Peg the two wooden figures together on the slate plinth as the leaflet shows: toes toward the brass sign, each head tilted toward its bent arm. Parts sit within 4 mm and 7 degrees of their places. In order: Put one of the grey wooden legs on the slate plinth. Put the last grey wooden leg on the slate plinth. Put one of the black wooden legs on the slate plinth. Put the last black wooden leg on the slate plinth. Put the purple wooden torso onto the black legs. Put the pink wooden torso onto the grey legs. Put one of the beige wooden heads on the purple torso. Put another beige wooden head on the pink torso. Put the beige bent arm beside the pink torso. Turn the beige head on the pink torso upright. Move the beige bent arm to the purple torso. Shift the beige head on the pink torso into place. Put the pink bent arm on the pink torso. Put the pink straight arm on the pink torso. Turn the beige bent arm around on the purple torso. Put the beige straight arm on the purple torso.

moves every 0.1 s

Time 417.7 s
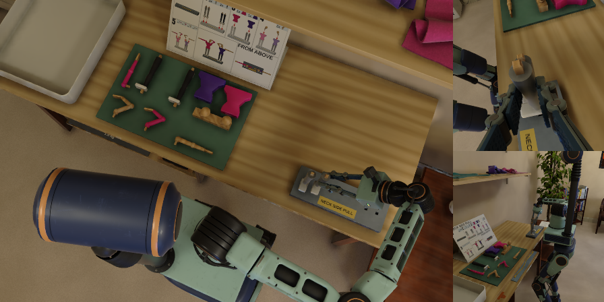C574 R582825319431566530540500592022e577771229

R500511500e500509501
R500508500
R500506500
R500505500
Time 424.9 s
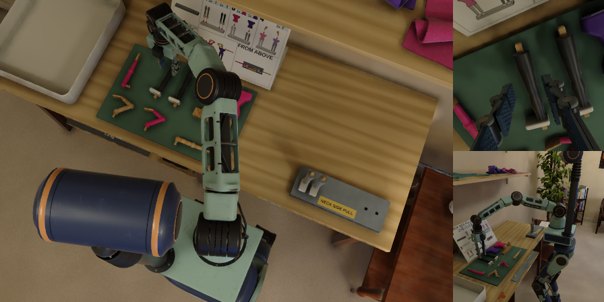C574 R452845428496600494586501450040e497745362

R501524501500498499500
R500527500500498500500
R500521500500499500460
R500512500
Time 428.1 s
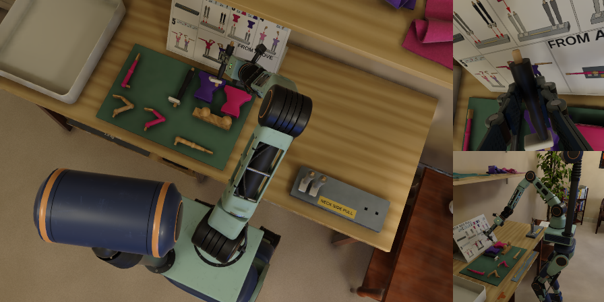C574 R505826426467568565588546496022e533706331

B495486500
B494482500
R500499499 B493479500
B492475500
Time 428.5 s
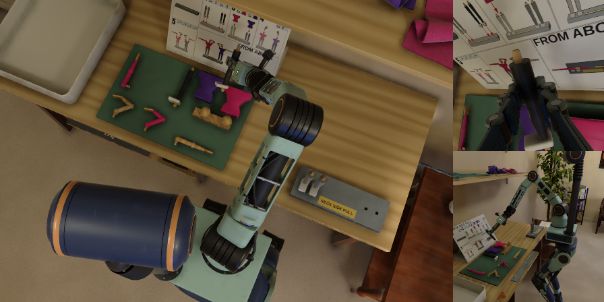C574 R511826420467568565588547496022e539706326

B490472500
B490470500
B489467500
B488465500
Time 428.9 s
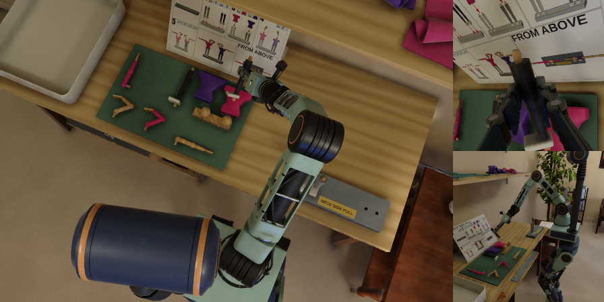C574 R521826411467568565588546496022e549706316

B488464500
B488463500
B488462500
B487462500
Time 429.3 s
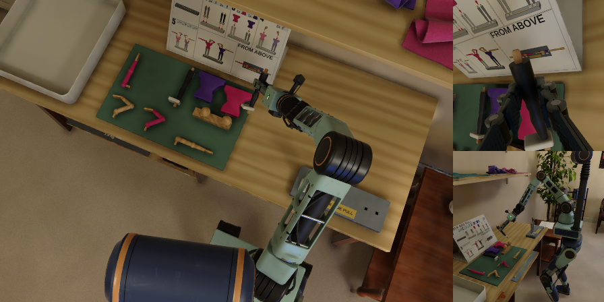C574 R534826399467568565588547496022e562706305

B487463500
B488463500
B488465500
B489467500
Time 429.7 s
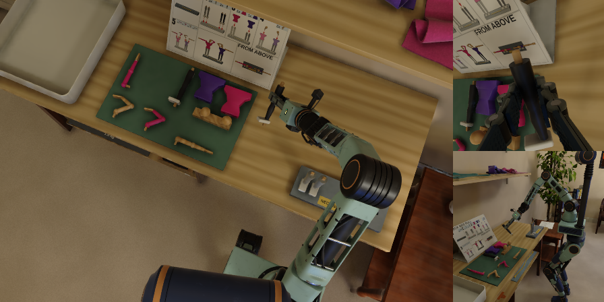C574 R547826388467568565588547496022e575706294

B490469500
B491471500
B491474500
B492477500
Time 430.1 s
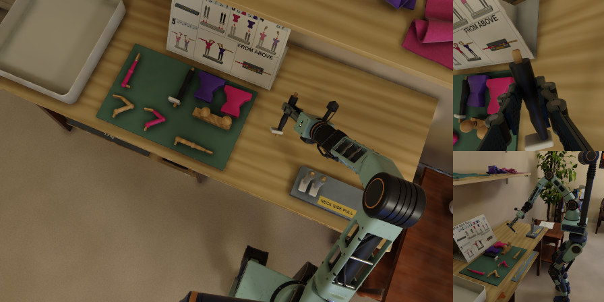C574 R557826379467568565588547496022e585706285

B493481500
B495485500
B496489500
B498493500
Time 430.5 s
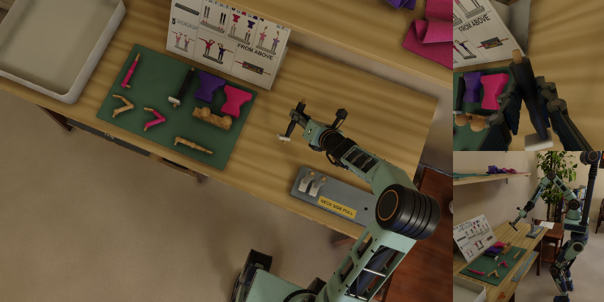C574 R563826374467568565588547496022e590706279

B499496500
hold
hold
R511500498505496500500
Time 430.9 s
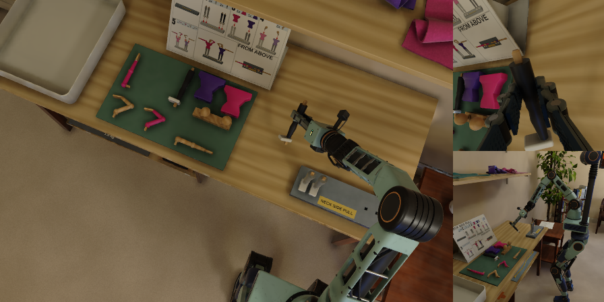C574 R563826373467568565588547496022e591706279

R523501495510492500500
R535501487515487501500
R542500479518484500500
R544498469520483500500
